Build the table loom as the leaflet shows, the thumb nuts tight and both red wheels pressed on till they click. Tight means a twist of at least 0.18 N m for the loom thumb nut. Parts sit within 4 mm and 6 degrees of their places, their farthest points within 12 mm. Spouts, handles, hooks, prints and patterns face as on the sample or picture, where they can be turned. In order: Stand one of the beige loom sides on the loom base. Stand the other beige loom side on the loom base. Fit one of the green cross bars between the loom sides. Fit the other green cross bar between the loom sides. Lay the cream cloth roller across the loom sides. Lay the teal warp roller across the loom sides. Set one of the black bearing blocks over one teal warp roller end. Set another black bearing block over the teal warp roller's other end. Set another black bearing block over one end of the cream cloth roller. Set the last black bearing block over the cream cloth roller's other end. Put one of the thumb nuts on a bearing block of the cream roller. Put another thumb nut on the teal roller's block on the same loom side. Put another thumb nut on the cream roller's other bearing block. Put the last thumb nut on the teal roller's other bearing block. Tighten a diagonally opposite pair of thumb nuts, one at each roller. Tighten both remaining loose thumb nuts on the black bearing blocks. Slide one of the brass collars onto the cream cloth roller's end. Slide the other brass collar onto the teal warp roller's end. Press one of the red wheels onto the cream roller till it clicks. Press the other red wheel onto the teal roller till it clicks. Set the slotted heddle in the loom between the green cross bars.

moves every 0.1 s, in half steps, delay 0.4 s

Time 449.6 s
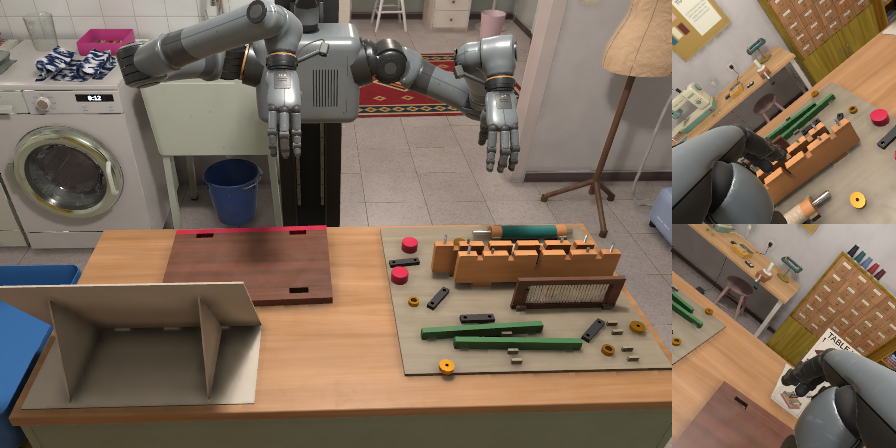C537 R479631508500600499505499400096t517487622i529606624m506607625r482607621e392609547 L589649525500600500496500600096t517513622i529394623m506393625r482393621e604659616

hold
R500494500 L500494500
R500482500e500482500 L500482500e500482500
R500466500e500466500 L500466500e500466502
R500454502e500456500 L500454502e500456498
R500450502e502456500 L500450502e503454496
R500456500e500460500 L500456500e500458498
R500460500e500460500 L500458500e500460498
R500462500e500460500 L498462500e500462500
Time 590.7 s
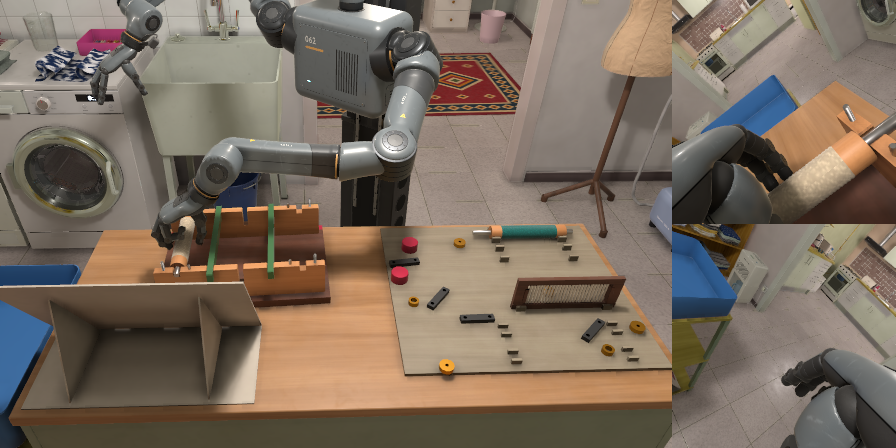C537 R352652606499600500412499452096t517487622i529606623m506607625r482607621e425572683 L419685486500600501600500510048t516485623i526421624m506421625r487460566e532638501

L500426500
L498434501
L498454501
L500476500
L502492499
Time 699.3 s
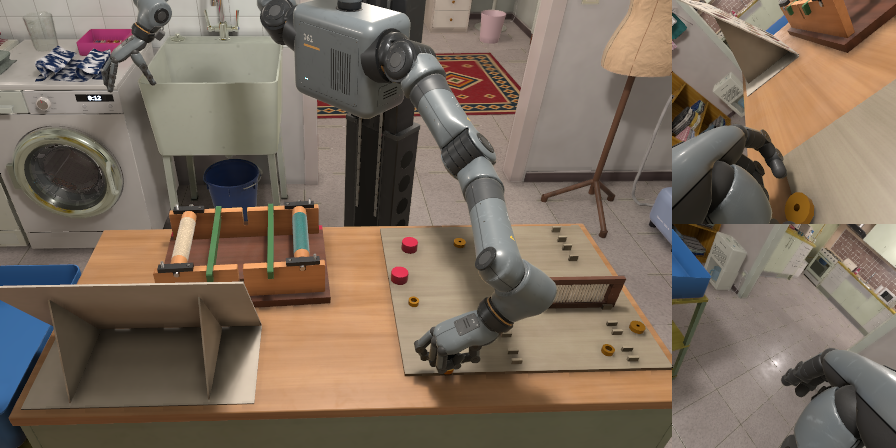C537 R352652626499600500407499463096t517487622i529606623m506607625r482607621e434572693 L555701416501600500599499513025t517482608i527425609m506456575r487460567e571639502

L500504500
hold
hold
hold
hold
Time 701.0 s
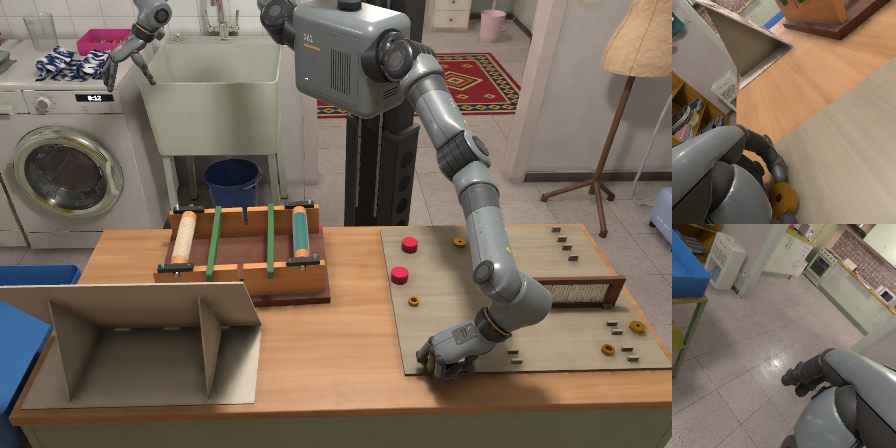C537 R352652626499600500407499463096t517487622i529606623m506607625r482607621e434572693 L556707416501600499599499513014t518476608i526435609m506456575r487460567e569640501

Lm500500497r500500497
Lt501492498i499509497m500500497r500500497
Lm500500497r500500497
Li499509497m500500497r500500497
Lm500500497r500500497
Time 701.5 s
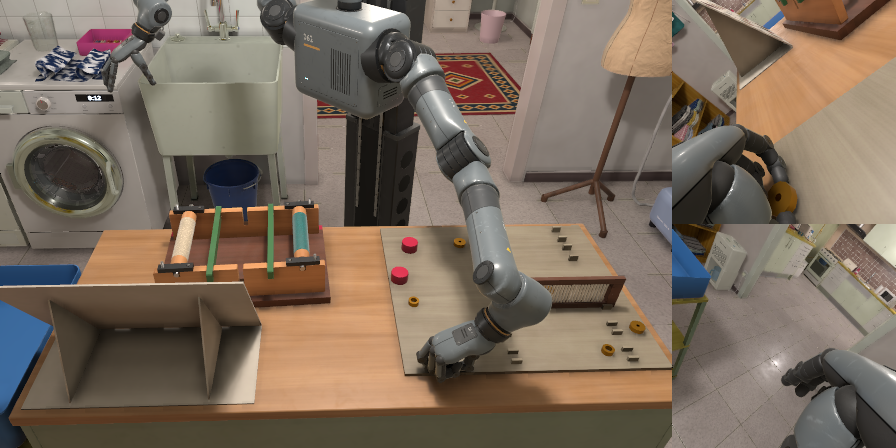C537 R352652626499600500407499463096t517487622i529606623m506607625r482607621e434572693 L556707416501600499599499513012t517474607i526436608m506456572r487460564e569640501

L500496500
L496476501500498500500t502492497i499509496m500500497r500499498
L488452502500496500500
L469428509500490500500
L449412517500482500500m500499498r500499498e562506539
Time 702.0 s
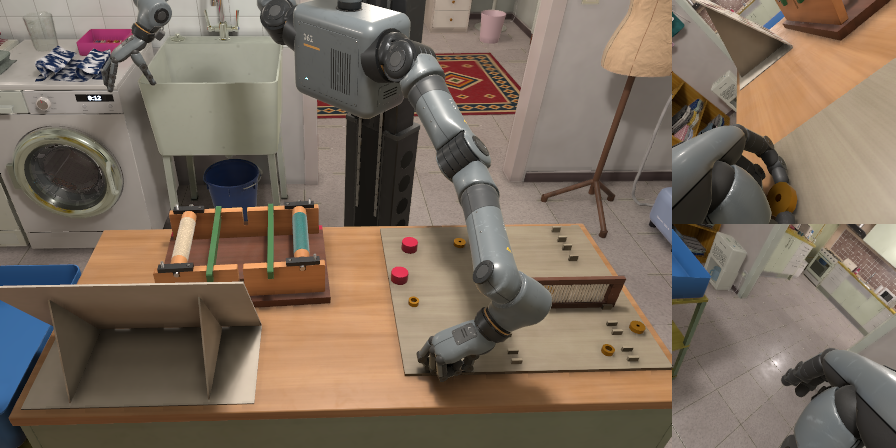C537 R352652626499600500407499463096t517487622i529606623m506607625r482607621e434572693 L556707416501600499599499513011t517473608i525436609m506456568r487460559e569640501

L428412525500476500500e556502535
L414420528501474502500
L406428529501472502500
L402434528501470502500
L399440532501468502500
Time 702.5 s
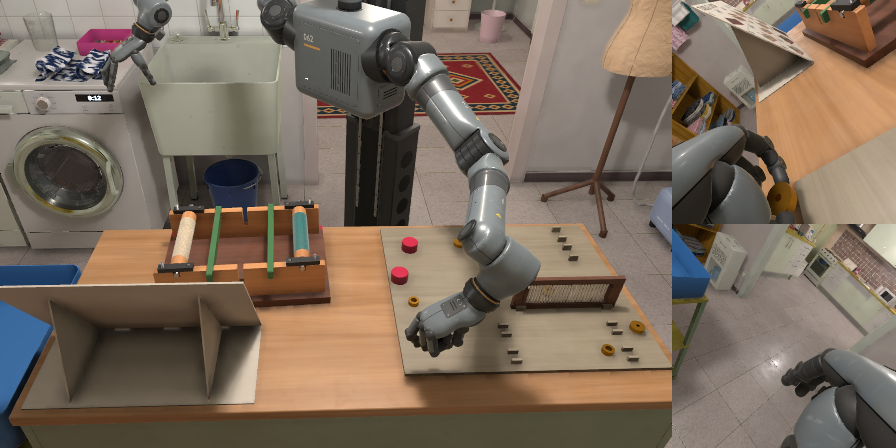C537 R352652626499600500407499463096t517487622i529606623m506607625r482607621e434572693 L547690419502600499597498524011t517473608i525436609m506456564r487458557e580642508

L395446533501466502500
L393452534500466500500
L391458535500466500500
L389464533499466503500
L389468533499464503500
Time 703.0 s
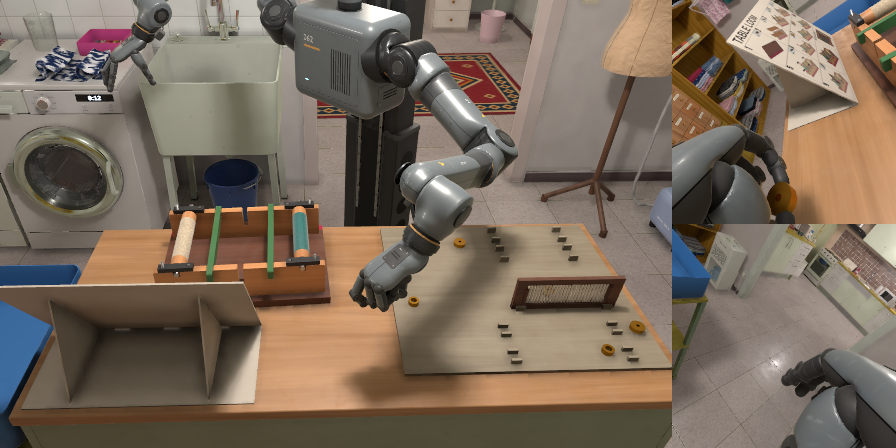C537 R352652626499600500407499463096t517487622i529606623m506607625r482607621e434572693 L520672427502600500587499550011t517473608i525436609m506455564r487458556e586642512

L387474536501464502500
L386480537501464502500
L383488536501464502500
L383494535500464500500
L386500537500464500500
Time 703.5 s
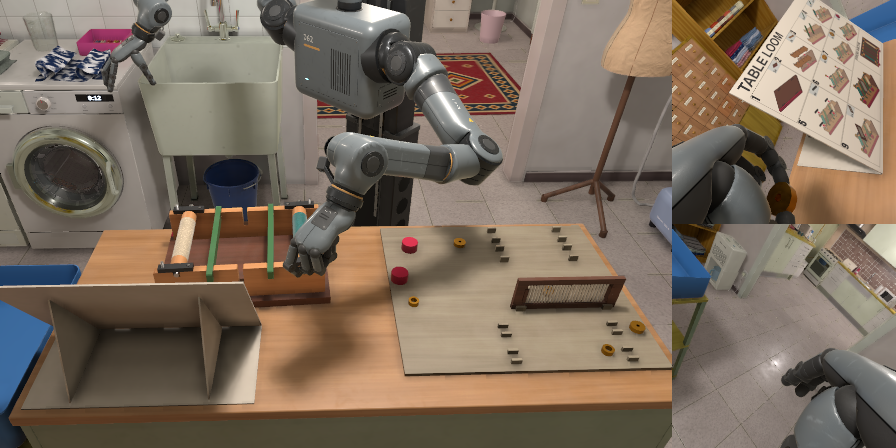C537 R352652626499600500407499463096t517487622i529606623m506607625r482607621e434572693 L489661437501600499566500576011t517473608i526436609m506455564r487458556e576642506

L384504537499464503500
L386512537499464503500
L386518537500464500500
L388528538500464500500
L392534536498466501500
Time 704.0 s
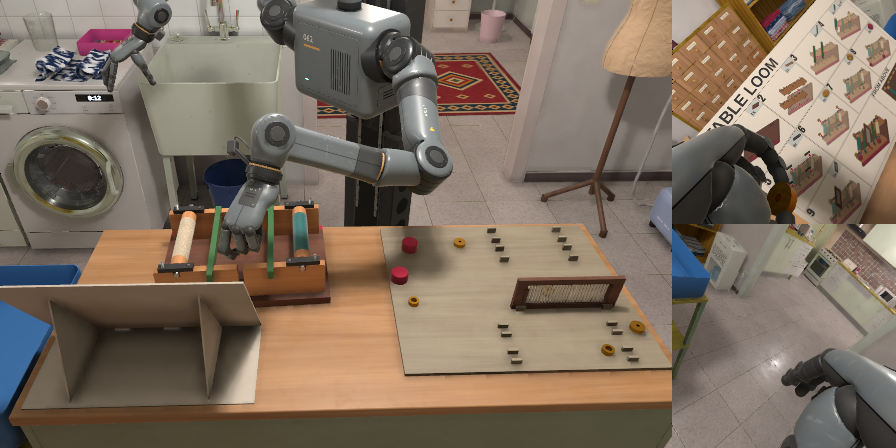C537 R352652626499600500407499463096t517487622i529606623m506607625r482607621e434572693 L457659447501600500536500593011t517473608i525436609m506455564r487458556e549644499

L399544534498470501500
L414550528500472500500
L442548517501480502500
L469540509499490503500
L492526501
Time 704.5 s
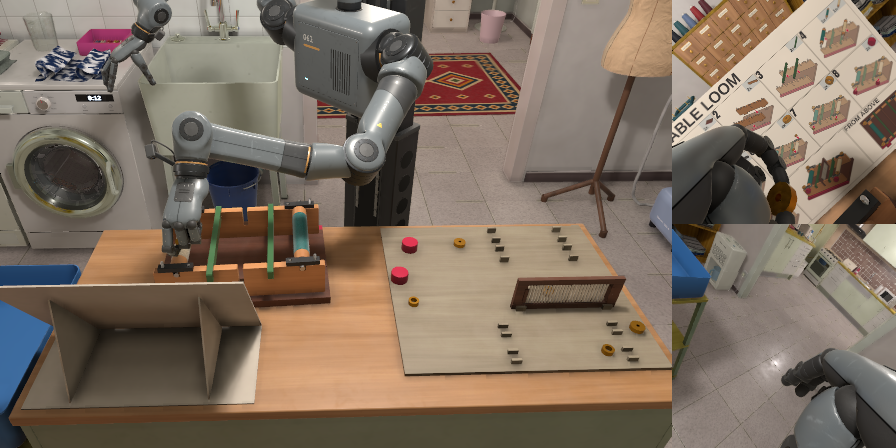C537 R352652626499600500407499463096t517487622i529606623m506607625r482607621e434572693 L426666456501600499503501600011t517473608i525436609m506455564r487458556e515642504

R503498497
hold
hold
R499500503 L499500503
hold
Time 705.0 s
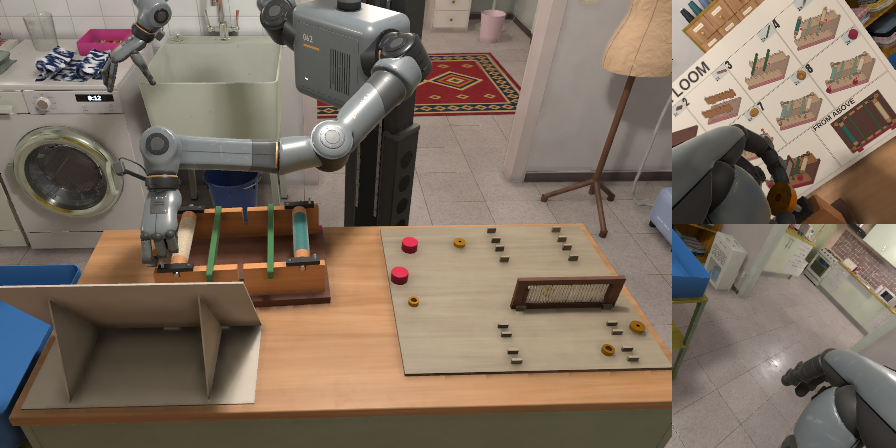C537 R352652626499600500407499463096t517487622i529606623m506607625r482607621e434572693 L415676460501600499490501599011t517473608i525436609m506455564r487458556e499640513

L500500500
L500504500502500499500
L500508500503500497500
L497510499503500497500
L497508499
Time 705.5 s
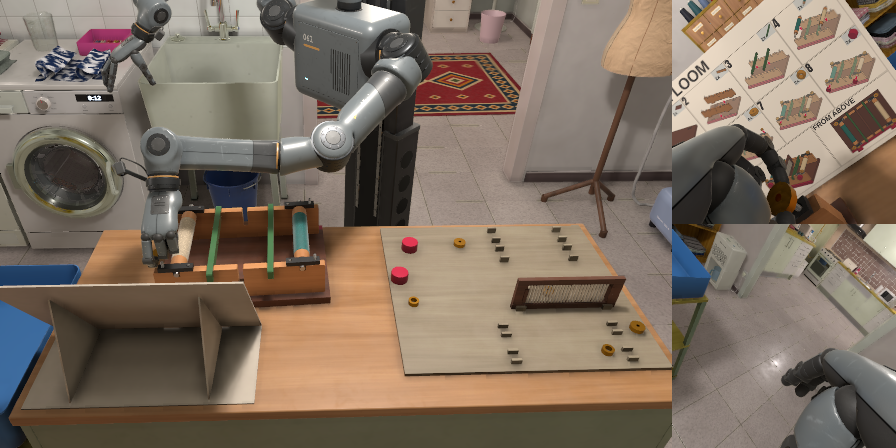C537 R352652626499600500407499463096t517487622i529606623m506607625r482607621e434572693 L415676460500600499490501600011t517473608i525436609m506455564r487458556e499640513

L500504500
L500504500
L500508500
L500510500
L503514501
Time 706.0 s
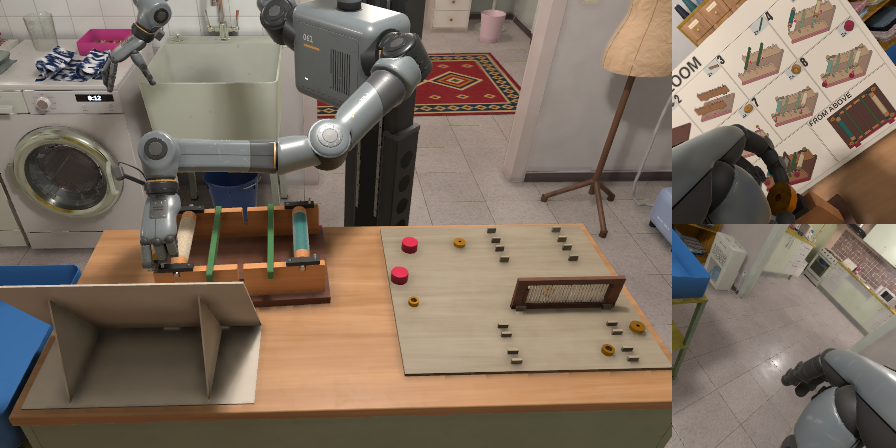C537 R352652626499600500407499463096t517487622i529606623m506607625r482607621e434572693 L415678460502600501490499600011t517473608i525436609m506455564r487458556e497639514

L503514501
L500506500t503493497r500499500
hold
hold
L500496500499520503500
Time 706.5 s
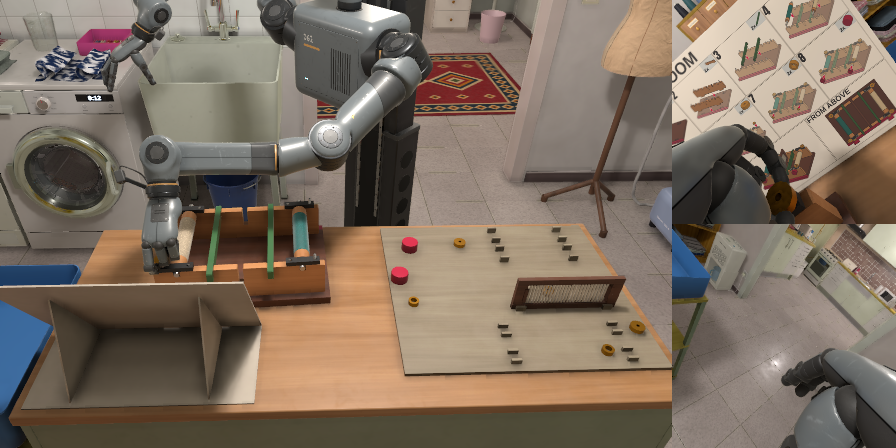C537 R352652626499600500407499463096t517487622i529606623m506607625r482607621e434572693 L415681460502600501490499600011t516473607i526436609m506455564r487458556e497640514

L502494499498544505500
L501492497499574503500e574518459
L499492496500600500500e581506455
R503500501 L497492497500612500500e574496459
L497492497501614502500
L497494497501608502500
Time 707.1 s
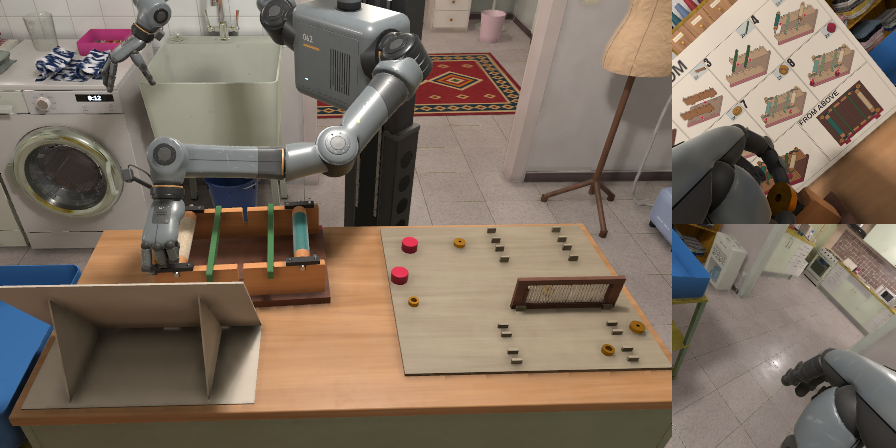C537 R352652626499600500407499463096t517487622i529606623m506607625r482607621e434572693 L415681460500600500506500600011t517473608i526436609m506455564r486457556e503644511

L497496499501602502500
L496496500501570502500
L497494499501528502500
hold
hold
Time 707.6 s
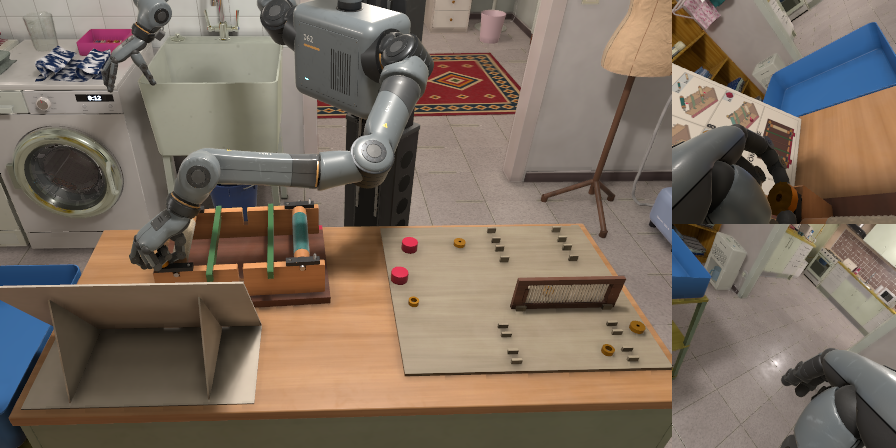C537 R352652626499600500407499463096t517487622i529606623m506607625r482607621e434572693 L415681459501600499588499548011t518473608i526436609m506455564r486457556e520642501

L501498502500500500500
hold
L500498500
hold
hold
Lt501496499i499505498
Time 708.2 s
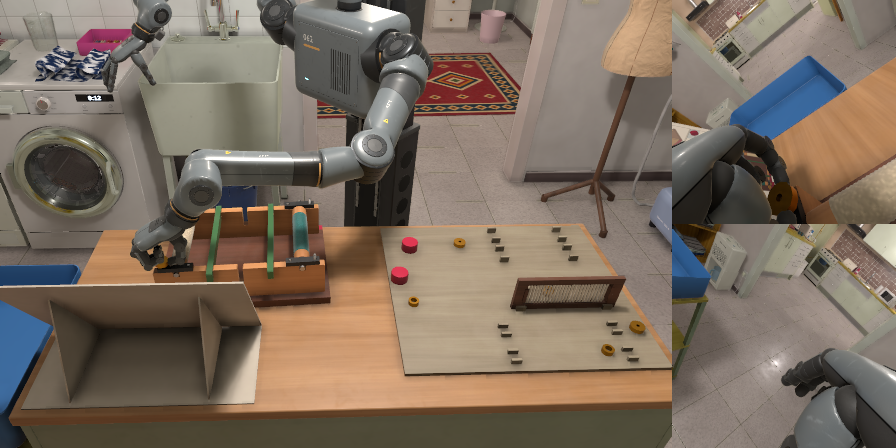C537 R352652626499600500407499463096t517487622i529606623m506607625r482607621e434572693 L414681459500600499598500518011t518473608i526436609m506455564r486457556e519639500

L500494500t500501500i500501500
Li500499500
Lt500501499i500498499
Lt500502499i500498499
L503498501502500499500t500503500i500497500
Lt500509499i501491500m500501504r500501504
Lt500506500i501492500m500501507r500503506
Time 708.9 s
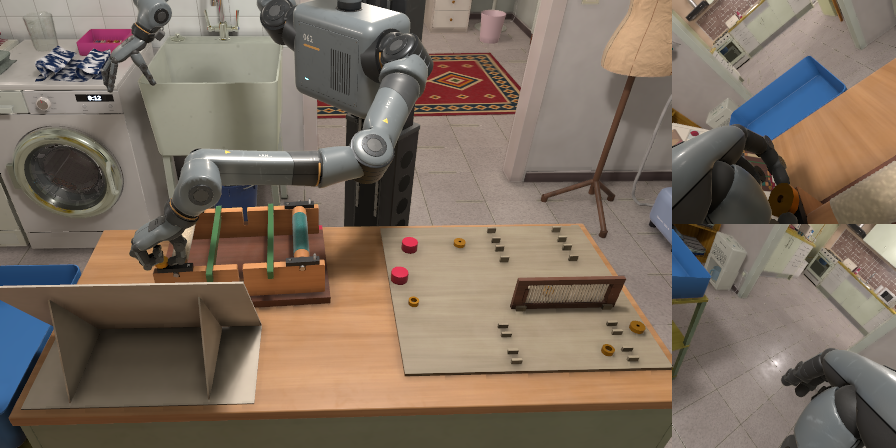C537 R352652626499600500407499463096t517487622i529606623m506607625r482607621e434572693 L414681459500600499598500518014t518475609i526435610m506455564r486457556e519639500

Lm500502508r500502507
L500500500m500500506r500501506
Lm500500504r500500504
L500498500m500499503r500500503
L500496500
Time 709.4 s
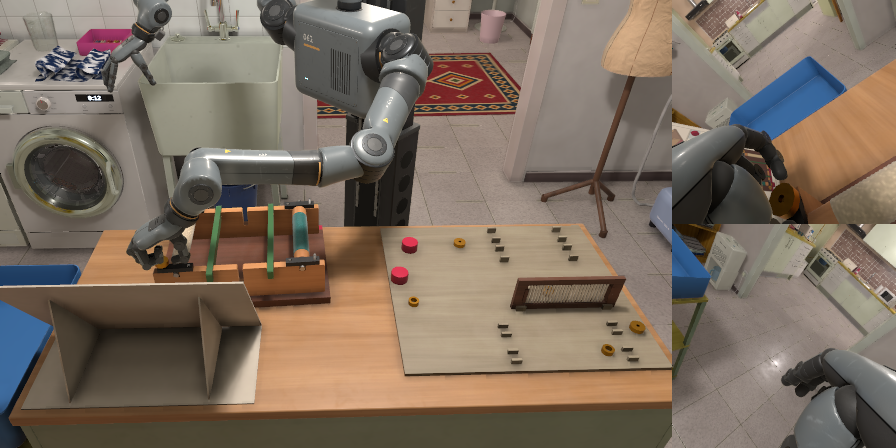C537 R352652626499600500407499463096t517487622i529606623m506607625r482607621e434572693 L414680459500600500598500519025t517482608i526426609m506456569r487459561e519638500

L500496500
L504486500500498500500
L511468500500496500500
L533456498500486500500
L568452498500472500500
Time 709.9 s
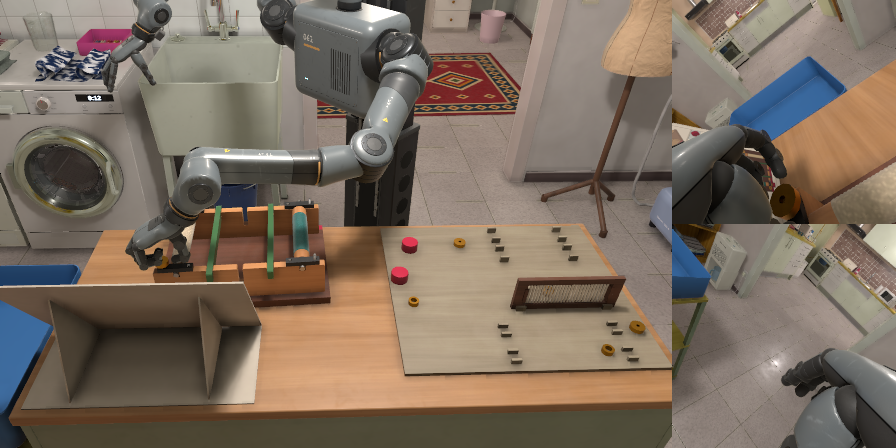C537 R352652626499600500407499463096t517487622i529606623m506607625r482607621e434572693 L414680459500600500598500518026t517483608i527425609m506456574r487460566e518638500

L596454498500462500500
L611460499500456500500
L615466499500452500500
L615472499500452500500
L616476501502452499500
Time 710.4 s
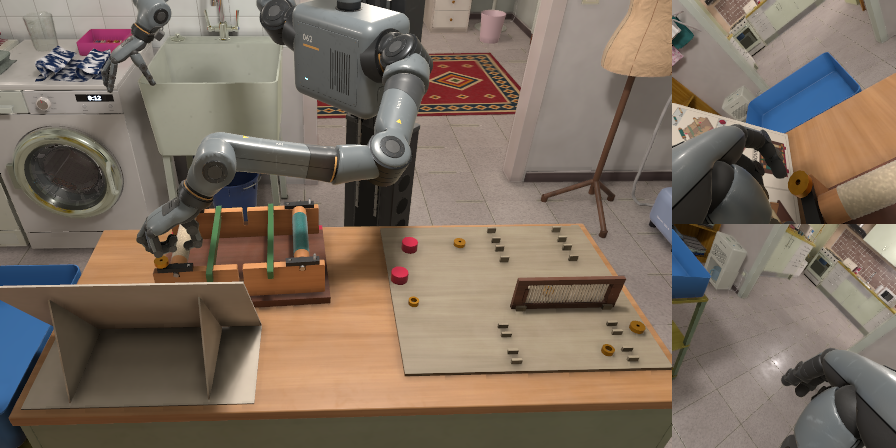C537 R352652626500600500407499463096t517487622i529606623m506607625r482607621e434572693 L425670459500600499594500533026t517483608i527425609m506456575r487460566e527638497

L618478502502450499500
L620480502502450499500
L620482502502452499500
L620484502501452497500
L620488502501450497500
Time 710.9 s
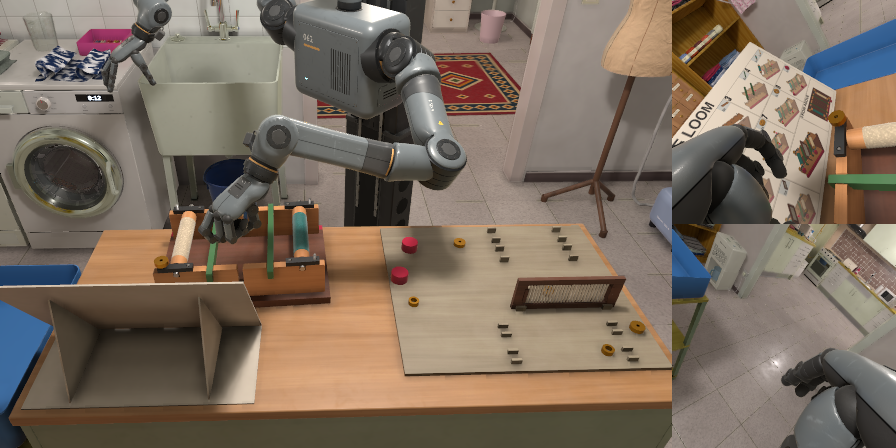C537 R352652626500600500407499463096t517487622i529606623m506607625r482607621e434572693 L456662459499600499570501571026t517483608i527425609m506456575r487460566e555640498

L620490502501450497500e574482536
L621492504501450497500
L622494505502450499500
L622496505502450499500
L622498505501450497500
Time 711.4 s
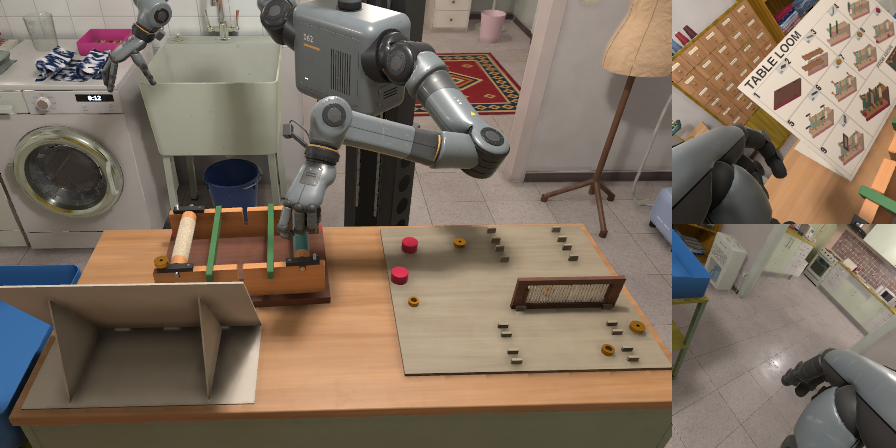C537 R352652626499600500407499463096t517487622i529606623m506607625r482607621e434572693 L489657460499600499531501595026t517483608i527425609m506456575r487460566e579638505

L622500505501450497500
L622504505501450497500
L622506507501450497500
L622510507502450499500e533514560
L624512507502450499500e547480561
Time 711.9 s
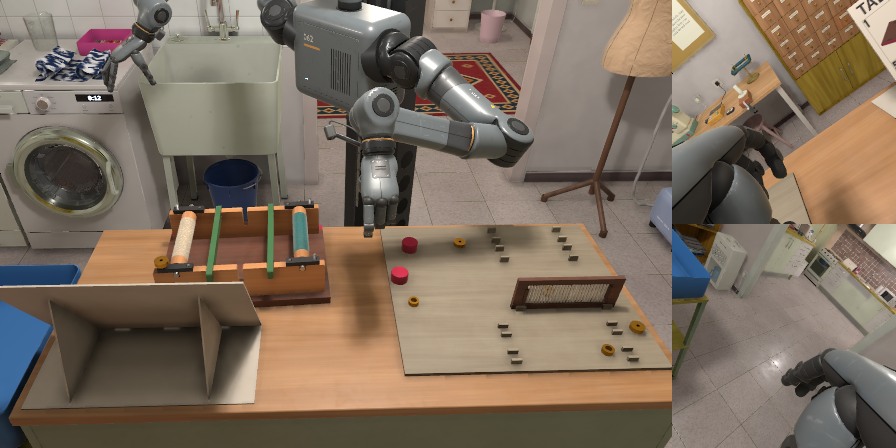C537 R352652626499600500407499463096t517487622i529606623m506607625r482607621e434572693 L522655462499600499485501599026t517483608i527425609m506456575r487460566e596639519

L623516509501452497500e556450562
L621518510501452497500e543460558
L619522511502452499500e525492555
L619526509500452500500e513510551
L617532509499452498500e507514547
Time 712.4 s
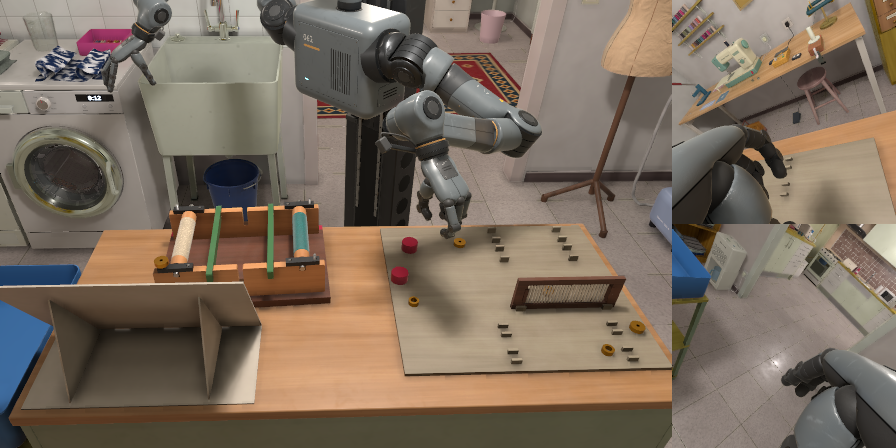C537 R352652626499600500407499463096t517487622i529606623m506607625r482607621e434572693 L555657464499600499442501581026t517483608i527425609m506456575r487460566e606642536

L615540510502454499500e503514542
L611548512502456499500e501512538
L605556512499458498500e499514532
L596568511499460498500e497516525
L587580510500464500500e494516519
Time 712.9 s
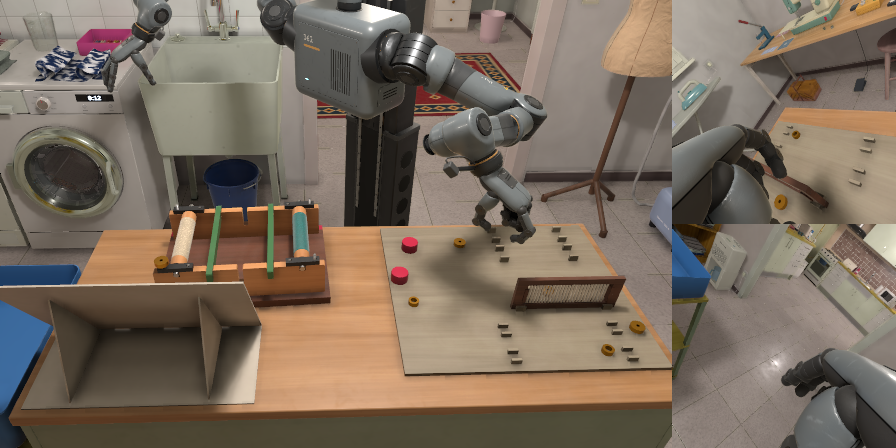C537 R352652626499600500407499463096t517487622i529606623m506607625r482607621e434572693 L587664466500600499412500548026t517483608i527425609m506456575r487460566e613640552

L569590506500472500500e492518514
L547596506499482498500e490520508
L527584503499490498500e491520504
L511560502500494500500e492514501
L503534501500498500500
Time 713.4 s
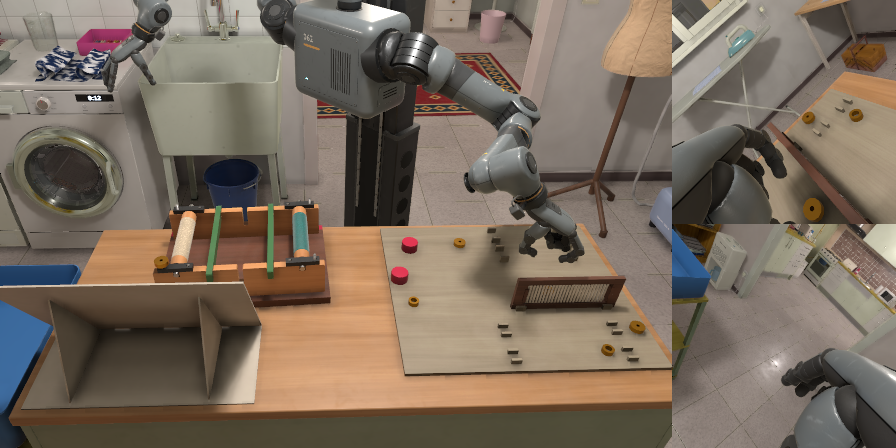C537 R352652626499600500407499463096t517487622i529606623m506607625r482607621e434572693 L614682469500600499401500512026t517483608i527425609m506456575r487460566e612644560

L500514500
hold
hold
hold
hold
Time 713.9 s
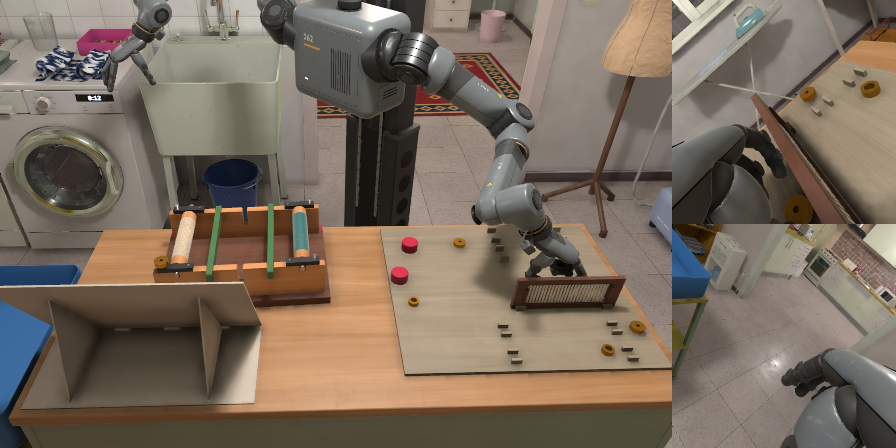C537 R352652626499600500407499463096t517487622i529606623m506607625r482607621e434572693 L619699470500600500400500505026t517483608i527425609m506456575r487460566e610648561

L499514503
L498528505
L499530503
L498526501
L500518500
L500512500
hold
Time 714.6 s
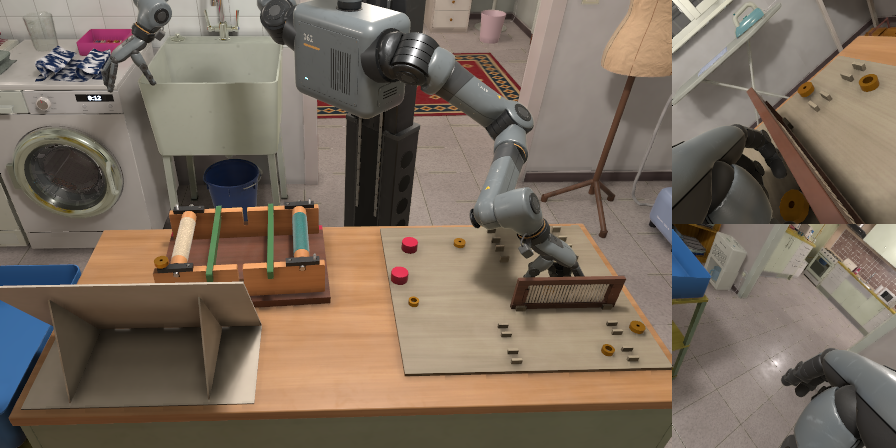C537 R352652626499600500407499463096t517487622i529606623m506607625r482607621e434572693 L619702470500600500400500505026t517483608i527425609m506456575r487460566e610649561

hold
hold
hold
hold
L498502501
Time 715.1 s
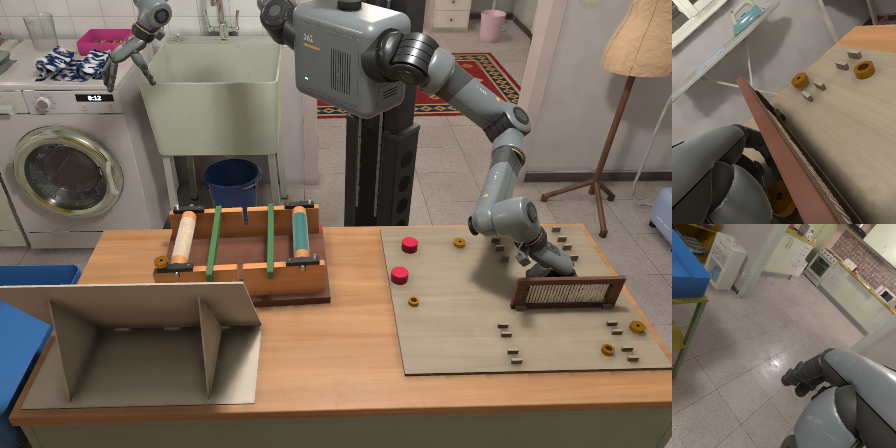C537 R352652626499600500407499463096t517487622i529606623m506607625r482607621e434572693 L619706470500600500400500505026t517483608i527425609m506456575r487460566e609650561

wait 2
Li500501500
hold
Lt500497500i500503500
Lt500495500i500505500
hold
Li500505500
Lt500498500i500505500
Lt500498500
Lt500498500i500505500
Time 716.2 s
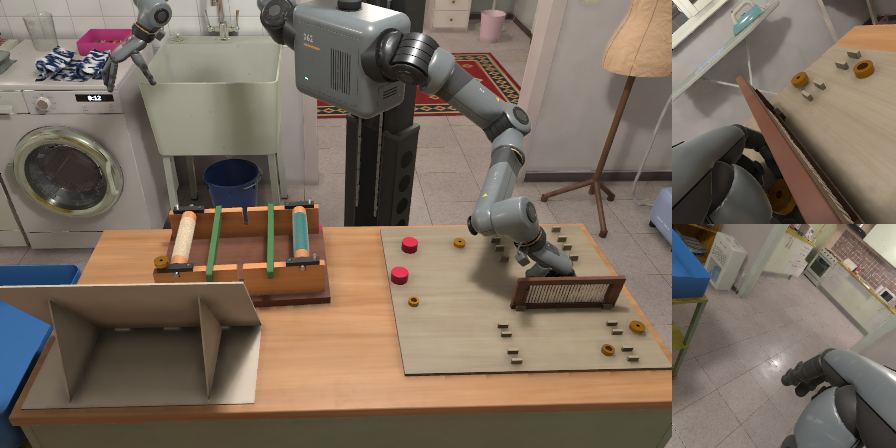C537 R352652626499600500407499463096t517487622i529606623m506607625r482607621e434572693 L619707470500600499400500505021t517480608i526429609m506456575r487460566e609650562

Lt500497500i500505500
Lt500501500i500501500
Lt500497499i500502499m500500499r500500499
Lt501493498i500505497m500500497r500500497
Lt501491497i500507496
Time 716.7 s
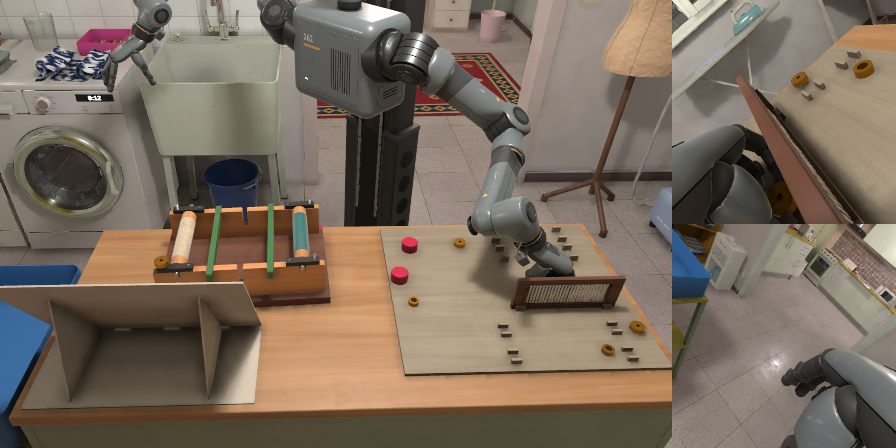C537 R352652626499600500407499463096t517487622i529606623m506607625r482607621e434572693 L619707470500600499400500505015t518477608i526435609m506456575r487460566e609650561

Lm500500497r500500497
Lt500491498i499509497m500500497r500500497
Lt501492498m500500497
Lm500500497r500500497
L501500502i499509496m500500497r500500497
L501496502
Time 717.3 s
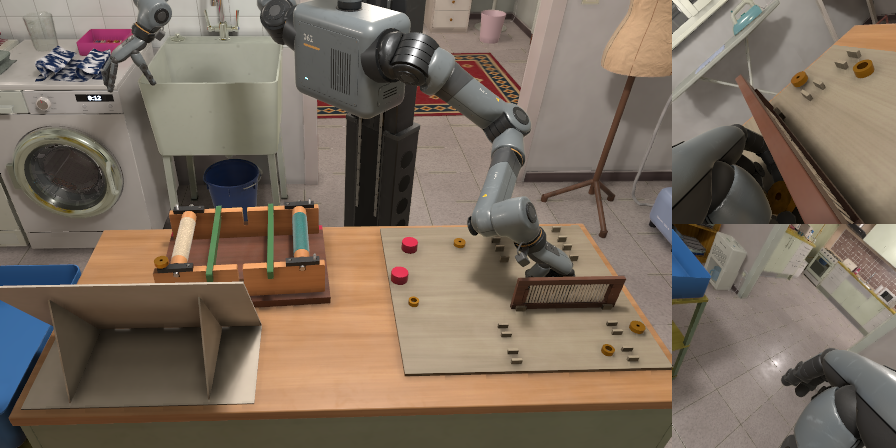C537 R352652626499600500407499463096t517487622i529606623m506607625r482607621e434572693 L619707470500600500400500505012t517474607i526435608m506456571r487459563e609650561

L500474500m500500497r500499497
L499448498e510484498
L496424500500502500500e514476497
L488410496500508500500m500499498r500499499e513476495
L463412486500520500500e512476487
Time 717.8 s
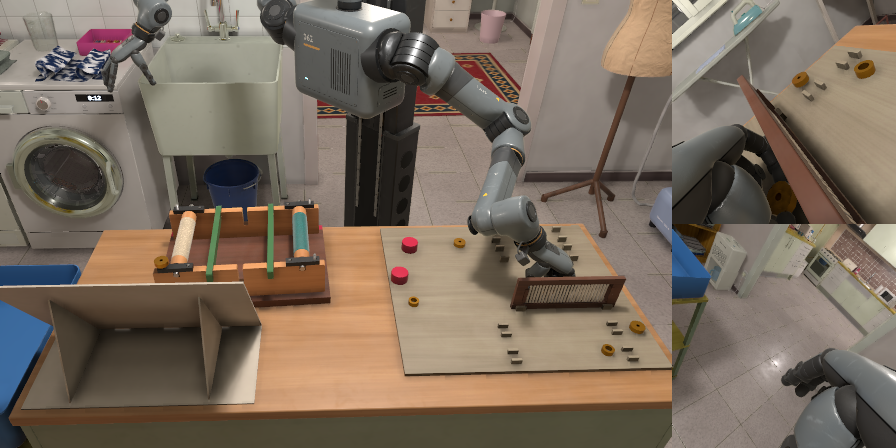C537 R352652626499600500407499463096t517487622i529606623m506607625r482607621e434572693 L619706471500600500400500505012t517474608i526436609m506456567r487459559e609650562

L434422478503534501500
L413434473502544499500
L401446471500550500500
L397460475500552500500e503484473
L395468477500552500500e504480471
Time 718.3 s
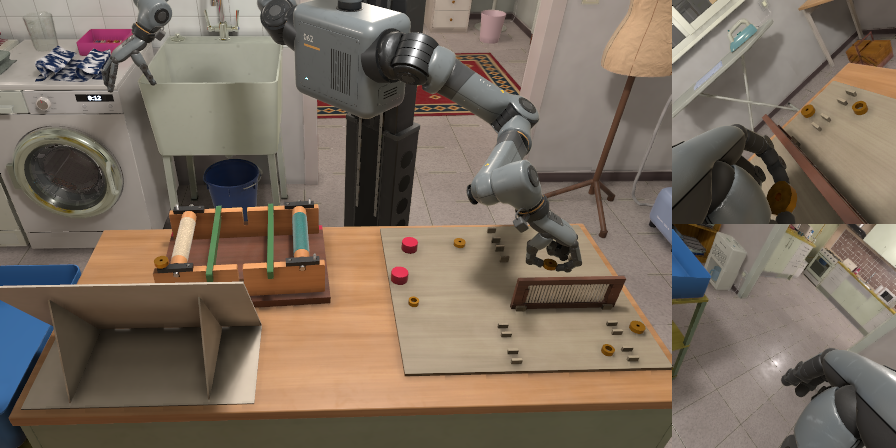C537 R352652626499600500407499463096t517487622i529606623m506607625r482607621e434572693 L613684469500600499401500516012t517474608i526436609m506455564r486458557e612645561

L396472479501552502500e501482470
L396476484501554502500e499482468
L396480486501554502500
L395482488501552502500
L395486493499552503500
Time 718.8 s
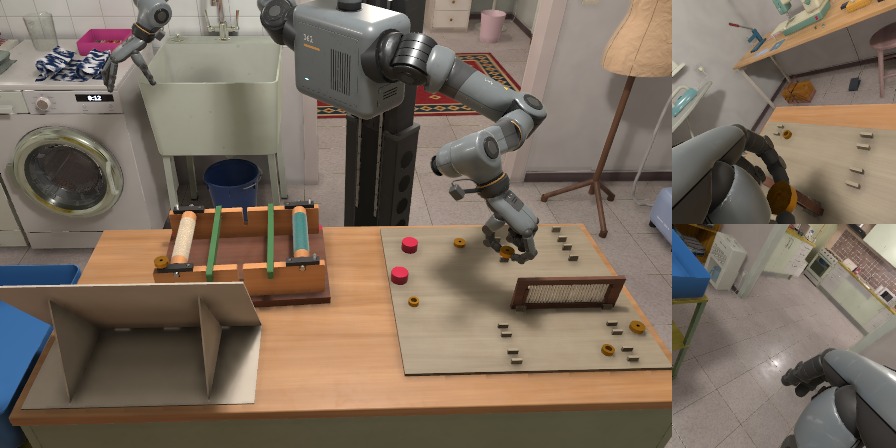C537 R352652626499600500407499463096t517487622i529606623m506607625r482607621e434572693 L585672462501600500420501560012t517474608i526436609m506455564r486458557e613640554

L396488496499552503500
L395490499499552503500e492480462
L394494502501554502500
L395496505500554500500
L394498508499552503500
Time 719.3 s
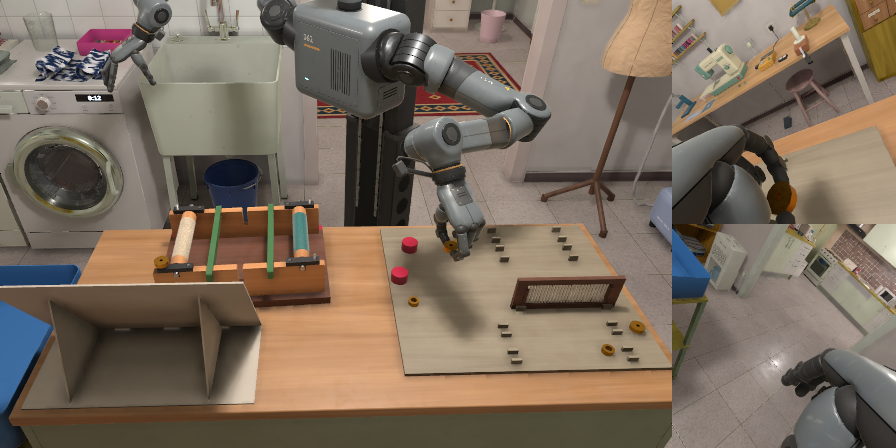C537 R352652626499600500407499463096t517487622i529606623m506607625r482607621e434572693 L559668459501600501455500589012t517474608i526436609m506455564r486458557e612636544

L393500510499552503500
L394504512501552502500e474470448
L391508517501552502500e471468447
L392514519501552502500e467468446
L397522522501550502500
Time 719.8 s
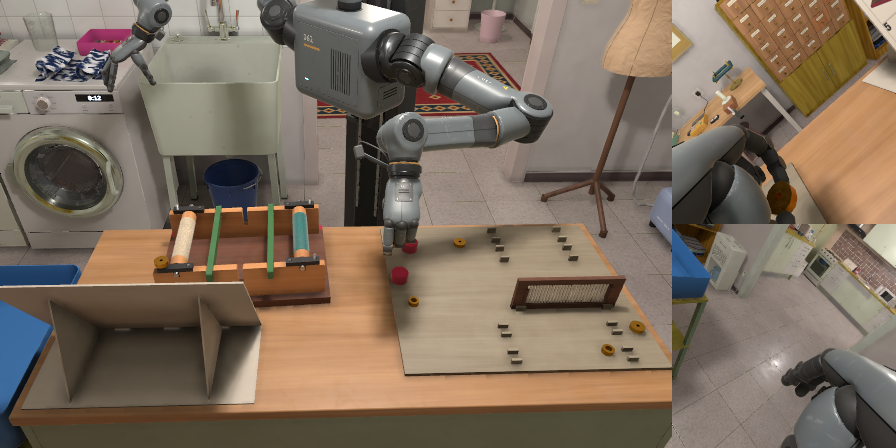C537 R352652626499600500407499463096t517487622i529606623m506607625r482607621e434572693 L527666461501600500509499600012t517474608i526436609m506455564r486458557e608631532

L410530521501544502500
L437532515500532504500
L465532509500518504500
L486520503
hold
